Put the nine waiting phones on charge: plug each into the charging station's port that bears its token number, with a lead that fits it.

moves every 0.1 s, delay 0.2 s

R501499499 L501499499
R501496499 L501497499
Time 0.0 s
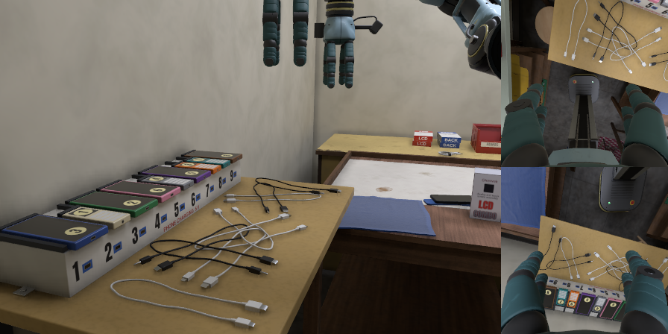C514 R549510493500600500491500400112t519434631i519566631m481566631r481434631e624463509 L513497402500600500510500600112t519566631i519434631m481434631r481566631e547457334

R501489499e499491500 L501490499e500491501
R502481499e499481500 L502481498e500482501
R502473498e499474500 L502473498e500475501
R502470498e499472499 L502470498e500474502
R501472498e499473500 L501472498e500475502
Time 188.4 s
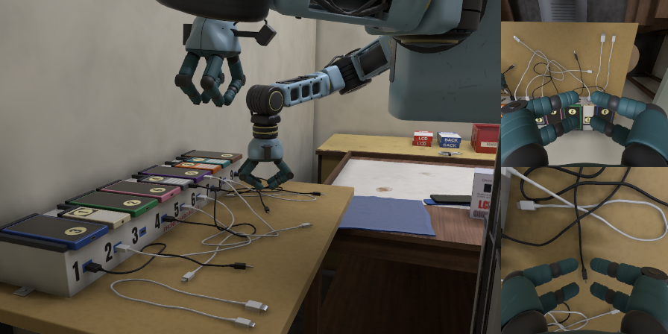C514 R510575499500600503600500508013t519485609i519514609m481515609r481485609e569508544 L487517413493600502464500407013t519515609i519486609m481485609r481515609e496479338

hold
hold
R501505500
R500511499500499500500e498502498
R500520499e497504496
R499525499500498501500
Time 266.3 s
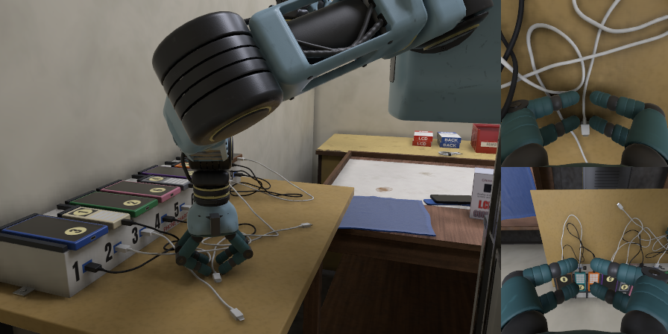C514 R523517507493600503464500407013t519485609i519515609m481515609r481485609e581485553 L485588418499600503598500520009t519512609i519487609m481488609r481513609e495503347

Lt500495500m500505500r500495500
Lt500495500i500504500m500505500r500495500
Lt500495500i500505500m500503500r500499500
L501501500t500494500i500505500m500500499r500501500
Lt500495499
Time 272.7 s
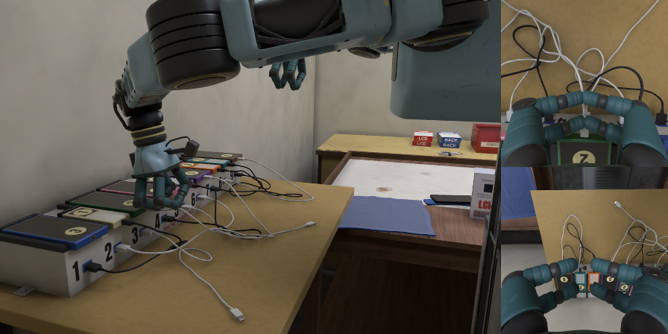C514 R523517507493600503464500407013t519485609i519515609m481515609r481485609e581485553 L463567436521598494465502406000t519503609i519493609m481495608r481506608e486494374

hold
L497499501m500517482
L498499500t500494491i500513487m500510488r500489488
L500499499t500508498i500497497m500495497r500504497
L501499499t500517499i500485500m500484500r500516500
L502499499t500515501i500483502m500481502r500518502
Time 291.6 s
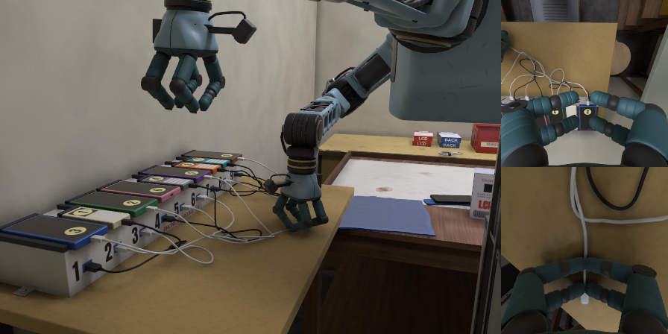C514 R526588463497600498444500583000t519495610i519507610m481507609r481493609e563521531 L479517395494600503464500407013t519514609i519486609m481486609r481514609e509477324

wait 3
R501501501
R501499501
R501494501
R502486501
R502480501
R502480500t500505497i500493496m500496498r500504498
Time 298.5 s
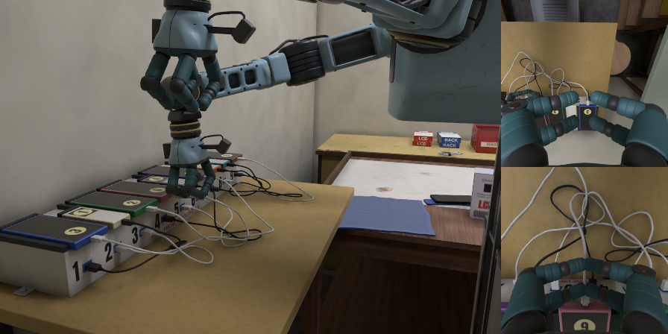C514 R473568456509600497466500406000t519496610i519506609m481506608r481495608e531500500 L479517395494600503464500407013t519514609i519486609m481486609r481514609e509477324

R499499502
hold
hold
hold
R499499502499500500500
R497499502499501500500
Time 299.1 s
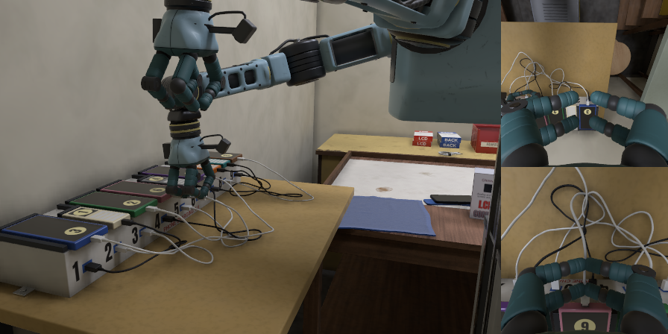C514 R473568456509600497466500406000t519496610i519506609m481506608r481495608e531500499 L480517395493600503464500407013t519514609i519486609m481486609r481514609e509477324

R495498502
R494498503499501500500
R493498503499501500500
R493499504499501500500
R494499503
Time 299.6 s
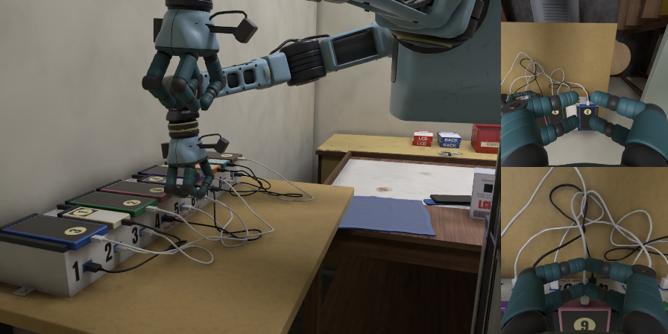C514 R472568456510599495465499406000t519496610i519506609m481506608r481495608e531500498 L480517395493600503464500407013t519514609i519486609m481486609r481514609e509477324

hold
hold
hold
R497499503m500483482 L505499509t500506500i500494500m500494500r500506500
R499499502t500507491i500487486m500490488r500511488 L511498518t500514504i500486504m500485504r500515504e491493508
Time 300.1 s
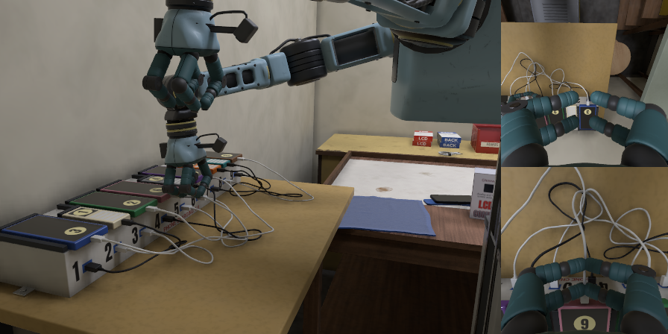C514 R471568457510599495465499407000t519496610i519506609m481506608r481495608e531500497 L480517395493600503464500407013t519514609i519486609m481486609r481514609e509477324

R500499501t500493497i500503496m500504497r500495497 L521495532t500524515i500473519m500473519r500527519
R502499500t500485499i500515499m500516500r500484500 L527494542t500533520i500463521m500463521r500537521
Rt500485501i500518501m500518502r500481502 L528494541t500537516i500461516m500461516r500539516
R504499500t500487502m500517503r500481503 L523495532i500473507m500473507r500527507
R504497500i500507501m500508501r500492501 L516496518t500513502i500484501m500484501r500516501
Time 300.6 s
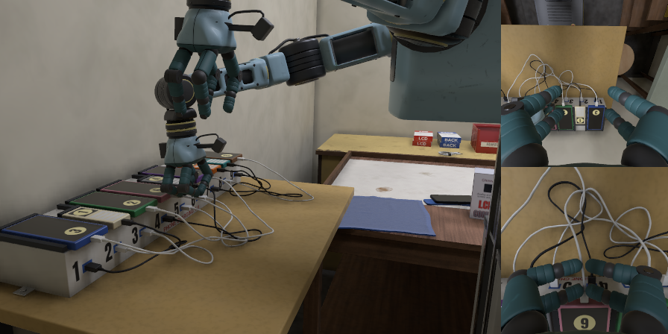C514 R471568457510599495464499407010t519486608i519512607m481513607r481487607e531500497 L486515406493600502464499407073t519545627i519456628m481456628r481544628e504474329

R505495499m500502500r500498500 Lt500505500i500494500m500494500
R505490499500500502500
R507486501501500504500t500496502i500504502m500503502r500498502
R514479508501500505500t500484513i500518516m500517516r500484516
R522473516502500504500t500475521i500525522m500525522r500476522
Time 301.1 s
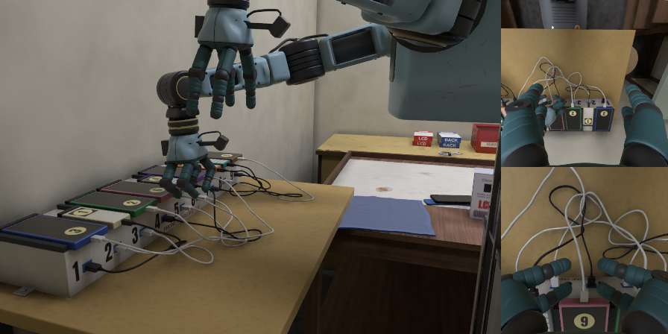C514 R472565456508600495464498407031t519476609i519523609m481524609r481476609e531499501 L491514411493600503464500407112t519566631i519434631m481434631r481566631e499472335

R532467527502500503500t500463518i500538518m500538518r500463518e514486549
R540464535501500502500t500474510i500527510m500527510r500473510e521484556
R545462541501500502500i500517503m500518503r500482503e527482558
R547462543501500502500t500494500i500508500m500508500r500491500e532483555
R548461544502500501500e536482551
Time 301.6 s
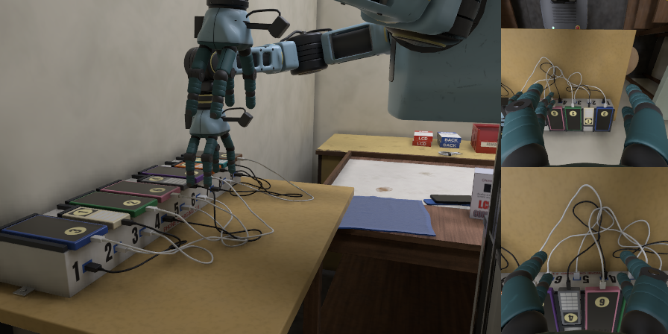C514 R483553465501600497464498407106t519438631i519560631m481561632r481440632e536495517 L491514412494600503464500407112t519566631i519434631m481434631r481566631e499472335

R547461544502500501500
R547462543502500501500
R547462543502500501500
R548462543502500501500
R547461543502500501500
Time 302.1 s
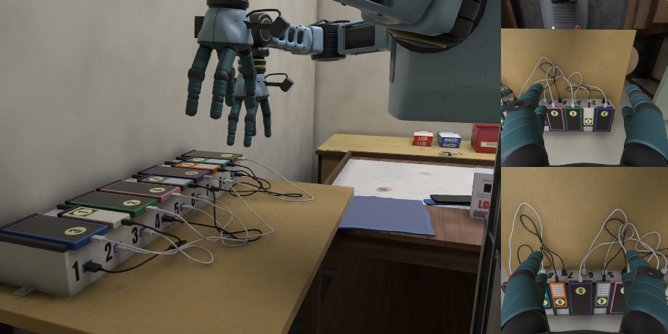C514 R503537483497600499465498407112t519434631i519566631m481566631r481434631e553488539 L491514412494600503464500407112t519566631i519434631m481434631r481566631e499472335

R546463542502500501500
R542465539
R534472531501500500500
R524480522
R514489512501500499500
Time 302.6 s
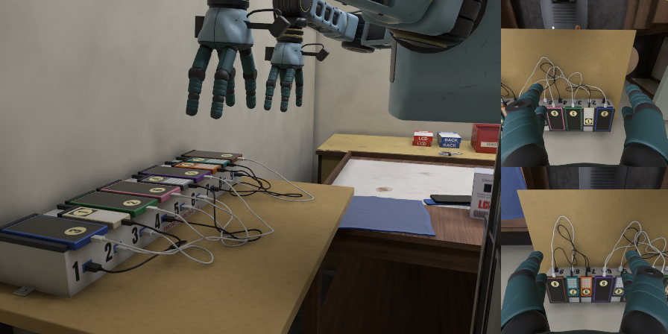C514 R522521501493600502465499406112t519434631i519566631m481566631r481434631e577482552 L491514412494600503464500407112t519566631i519434631m481434631r481566631e499472335

hold
hold
hold
hold
hold
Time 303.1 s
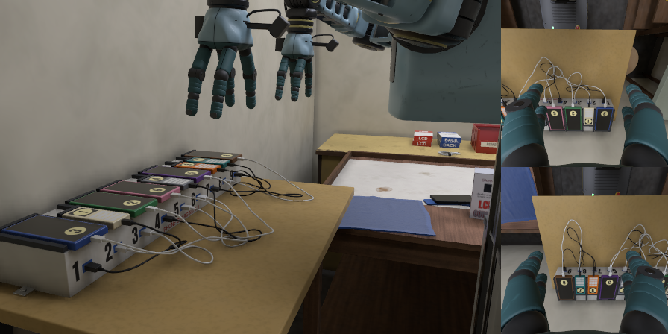C514 R527517505493600502465500406112t519434631i519566631m481566631r481434631e585480554 L491514412494600502464500407112t519566631i519434631m481434631r481566631e499472335

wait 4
L497503498t500488500i500512500m500512500r500487500
L493507497501500500500
L488513496501500499500t500489500i500511500m500511500r500488500
L484517496502500499500t500489499i500510499m500510499r500489499
L481519495502500498500t500489498i500511500m500511500r500488498
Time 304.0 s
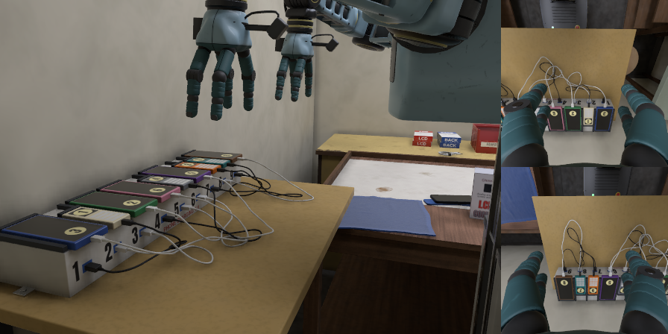C514 R527517505494600502465500406112t519434631i519566631m481566631r481434631e585480554 L490515412494600503464500407099t519557632i519442632m481442632r481558631e499473335

L480520495t500489493i500511496m500511496r500488494
L480520495502500499500t500485485i500512489m500512489r500486487
L481520495502500499500t500484483i500515484m500515484r500484483
L481520495502500499500t500487486i500515484m500515484r500487485
L481520495502500499500t500491491i500512487m500512487r500490489e501503499
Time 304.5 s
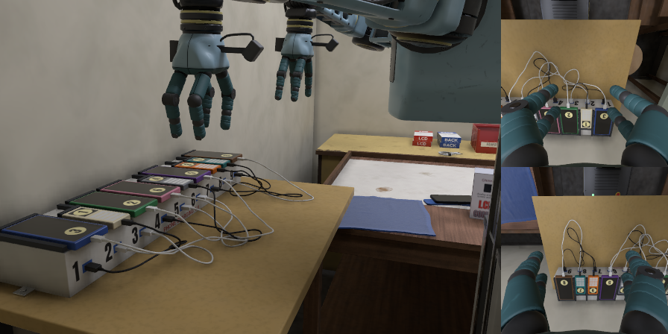C514 R527517505494600502465500406112t519434631i519566631m481566631r481434631e585480554 L482523410497600505464504407066t519539625i519458628m481458628r481540626e500477333

L480520495502500499500t500498497i500509491m500509491r500494493
L480520495502500499500t500498498i500502496m500503496r500498497
L480520495502500499500i500502498m500502498r500498498
L481520495502500499500t500498499i500502500m500502500r500498500
L481520494502500499500t500495498i500507497m500506497r500493497
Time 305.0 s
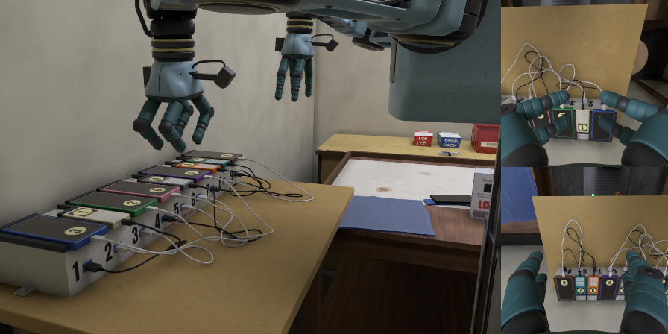C514 R527517505494600502465500406112t519434631i519566631m481566631r481434631e585480554 L473532408499600508464507407035t519526610i519475610m481475610r481525610e501479332

L481520495502500499500t500499499i500502499m500501499r500498499
L480520495502500499500t500501500i500499499r500501500
L480520495502500499500
L480519495502500499500
L481520495502500499500
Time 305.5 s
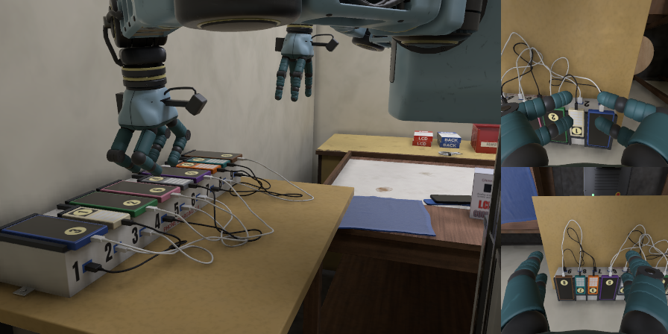C514 R527517505494600503465500406112t519434631i519566631m481566631r481434631e585480554 L463542406503599511464511407030t519523608i519477609m481477609r481523608e499482334

L480520495502500499500
L480520495502500499500
L480520495502500500500
L482521496502500500500
L487523497
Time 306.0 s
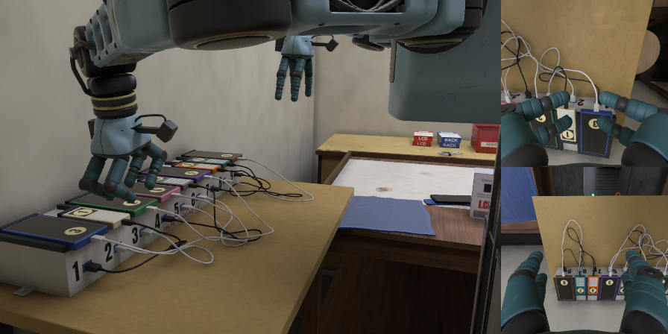C514 R527517505494600503465500406112t519434631i519566631m481566631r481434631e585480554 L455550405505599514464515408032t519524609i519476609m481477609r481524609e497485336

L492526498501500500500
L497528499
L499529499e497506506
L501528499
L501525500
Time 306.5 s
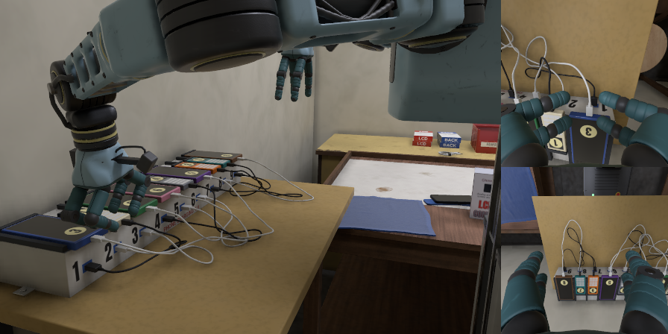C514 R527517505494600503465500406112t519434631i519566631m481566631r481434631e585480554 L449563404506599516464517408032t519524609i519476609m481476609r481524609e495489340

L501524499
L501522499t500495500i500505500m500505500r500495500
L500516499
L499510498t500495500r500495500
L499505497t500495500i500505500m500505500r500495500
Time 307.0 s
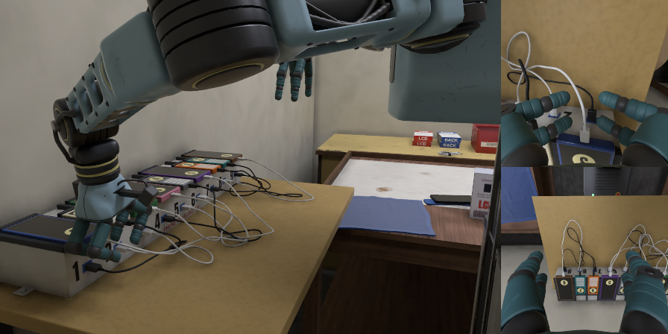C514 R527517505494600503465500406112t519434631i519566631m481566631r481434631e585480554 L449573403506599516464517408031t519523609i519476609m481477609r481523609e494492342

L499502496t500496500i500505500m500504500r500495500
L499501496t500499499i500502499m500502499r500498499
L499502497t500496497i500507496m500507496r500493496
L499505498t500499499i500502499m500502499r500498499
L499508499t500496498i500505497m500505497r500494497
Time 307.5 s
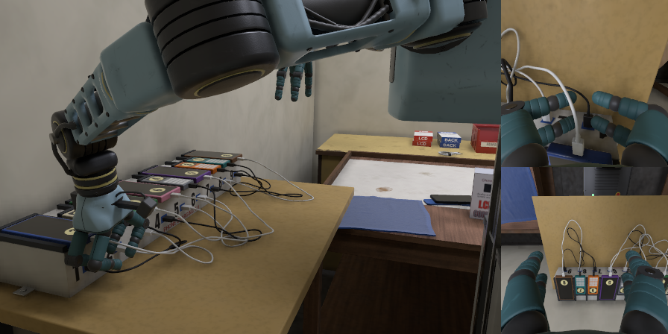C514 R527517505494600502465500406112t519434631i519566631m481566631r481434631e585480554 L448576402506599516464517408017t519516609i519483609m481484609r481516609e495493342

L500510500t500502502i500498502m500498502r500502502
L500510500t500501502
Li500498503m500497503
hold
hold
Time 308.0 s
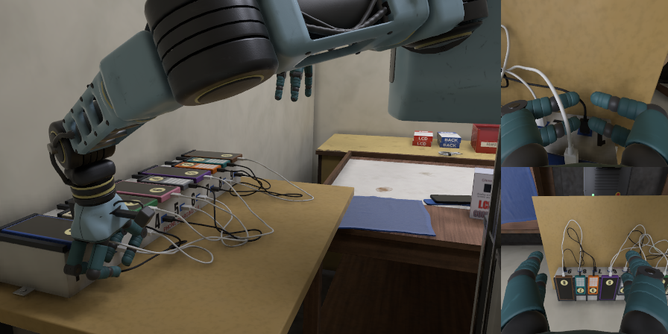C514 R527517505494600502465500406112t519434631i519566631m481566631r481434631e585480554 L447579402506599516464517408013t519515608i519486607m481486607r481513608e494495343

L501500500
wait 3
Lt500495500i500505500m500505500r500495500
hold
Lt500495500i500505500m500505500
Lt500495500i500505500m500505500r500495500
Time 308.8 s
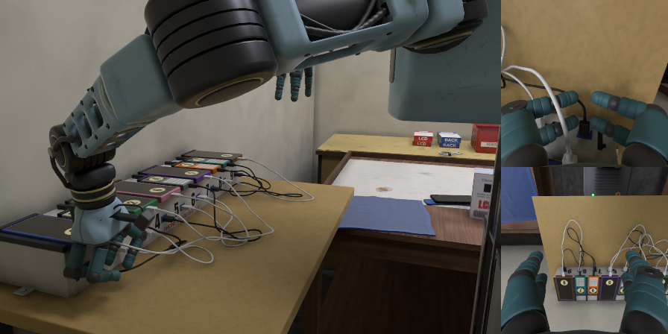C514 R527517505494600502465500406112t519434631i519566631m481566631r481434631e585480554 L447580402506599516464517408013t519514609i519486609m481485609r481514609e494495344

Lt500495500i500505500m500505500r500495500
Lt500495500i500505500m500505500
Lt500499500i500501500m500501500r500499500
Lt500496497i500506495m500506495r500494496
Lt500499499i500503498m500502498r500498499
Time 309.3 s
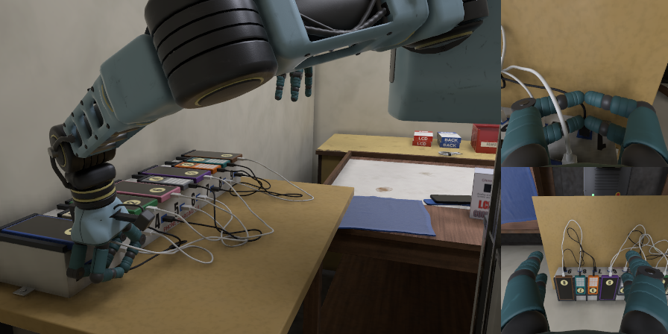C514 R527517505494600502465500406112t519434631i519566631m481566631r481434631e585480554 L447580402506599516464517408000t519507609i519493609m481493609r481507609e494495344

Lt500498499i500503498r500498499
Lm500502499
hold
Lt500499499
L501500499m500501499r500499499
Li500502498
hold
L502499499t500499499
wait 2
Lm500501499
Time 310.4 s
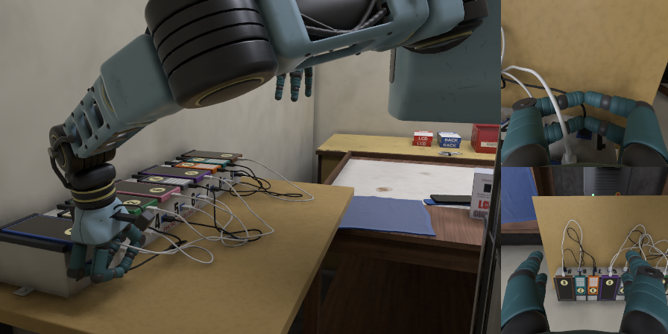C514 R527517505494600502465500406112t519434631i519566631m481566631r481434631e585480554 L447580402506599516464517408000t519506609i519493609m481494609r481506608e494495344

Lr500500499
Lm500501499
Lt500500499
Li500501499r500499499
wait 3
L502500499t500499500r500498499
Li500502499
hold
L502499500m500502499
L502499500
